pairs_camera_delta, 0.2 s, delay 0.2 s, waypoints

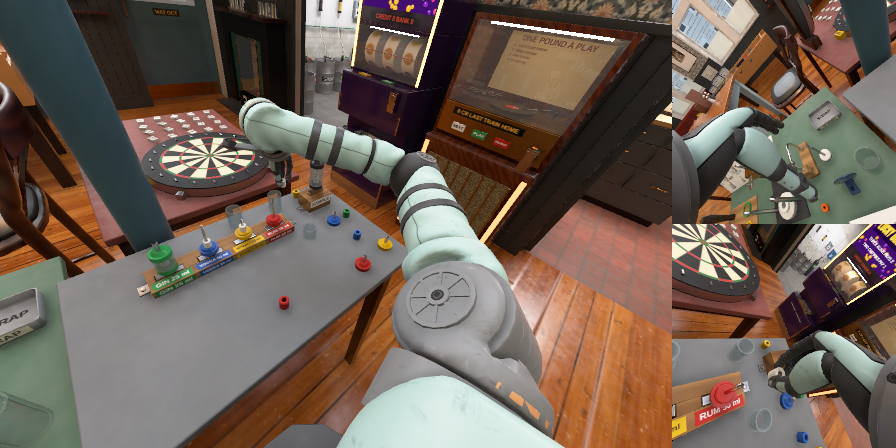R -137 -110 627, -11 74 67, 20 -64 74, 9, tips 13 29 105, 18 52 105, 3 50 105. L -504 113 139, -11 74 66, 79 47 -40, 81, tips 13 10 103, 18 -89 104, 3 -90 105. Base. Head -52 37. Camera 515, 11 -74 -67

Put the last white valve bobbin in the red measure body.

R: position x=-19 y=+16 z=-3 rotation rx=-0.4 ry=-0.8 rz=-0.7 grip=-9 thumb thumb_x=+0 thumb_y=+10 thumb_z=-3 index index_x=+0 index_y=-5 index_z=-1 middle middle_x=+0 middle_y=-3 middle_z=-1 | L: position x=+1 y=+0 z=+0 rotation rx=+0.2 ry=+0.1 rz=+0.0 | base forward=+0 left=+0 turn_left=+0.0 | head pan=+0.2 tilt=+0.0
